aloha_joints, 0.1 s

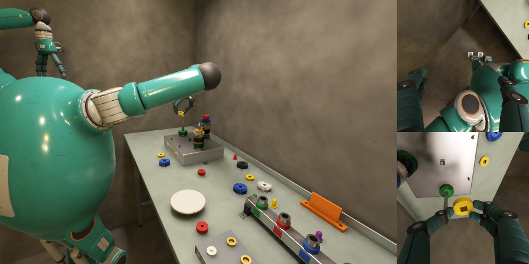R joints 104 78 -86 93 122 -68 -109, 515 -237 245, 15 40 -91, -79 60 13, 30, tips 0 -25 145, 12 26 147, -12 19 145. L joints 35 137 20 119 -25 102 -45, 189 266 427, 0 0 -100, 0 -100 0, 126, tips 0 75 145, 12 -74 147, -12 -74 147. Torso joints 482. Base. Camera -442 -690 489, 89 32 -33, 35 -94 3
[0.614, 2.387, 0.353, 2.080, -0.437, 1.772, -0.786, 1.00, 0.000, 0.075, 0.145, 0.012, -0.074, 0.147, -0.012, -0.074, 0.147, 1.808, 1.368, -1.502, 1.621, 2.125, -1.192, -1.901, 0.24, 0.000, -0.025, 0.145, 0.012, 0.026, 0.147, -0.012, 0.019, 0.145, 0.482, 0.000, 0.000, 0.000]

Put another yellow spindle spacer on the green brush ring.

[0.622, 2.385, 0.354, 2.079, -0.435, 1.776, -0.782, 1.00, 0.000, 0.075, 0.145, 0.012, -0.074, 0.147, -0.012, -0.074, 0.147, 1.841, 1.252, -1.518, 1.451, 2.108, -1.198, -1.838, 0.12, 0.000, -0.017, 0.143, 0.012, 0.015, 0.144, -0.012, 0.017, 0.144, 0.481, 0.000, 0.000, 0.000]
